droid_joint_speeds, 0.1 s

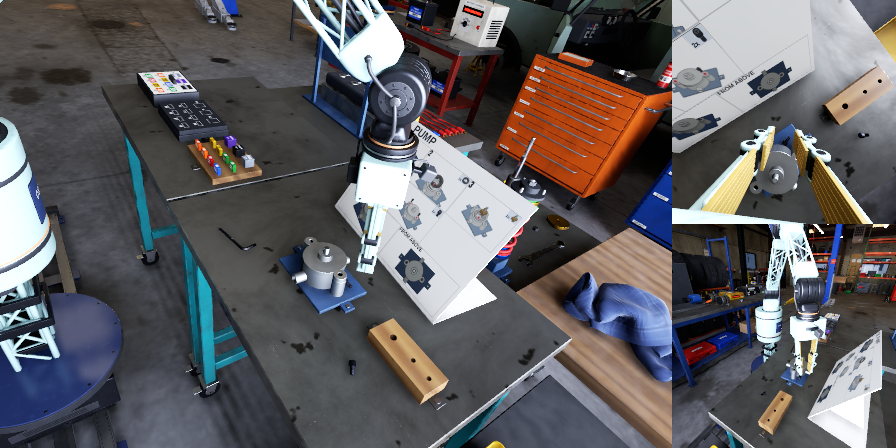R joints 47 48 82 4 47 -5, 663 -665 101, 7 -1 -100, -70 -71 -5, 38. Torso joints 157. Base. Camera 197 -1081 631, 53 60 -61, 81 -56 16

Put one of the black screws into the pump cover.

[-0.01, 0.19, -0.08, -0.06, 0.01, -0.05, 0.80, 0.000, 0.000, 0.000, 0.00]
